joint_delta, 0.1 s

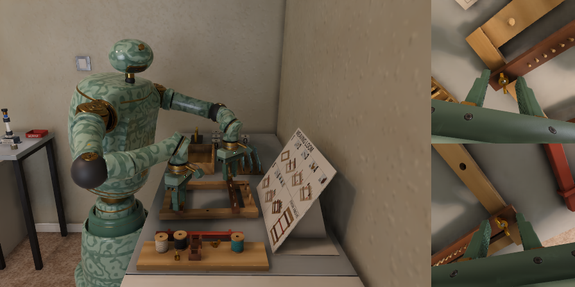R joints 85 60 -80 128 114 -111 107, 420 -241 58, 0 0 -100, -7 -100 0, 41. L joints 90 14 -81 87 114 -116 -100, 531 29 58, 0 0 -100, -49 -87 0, 41. Torso joints 209. Base. Camera 797 -1134 602, -26 91 -32, 96 27 1

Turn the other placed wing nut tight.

R476496528499504480228501 L530504460500508545762500 B500500500
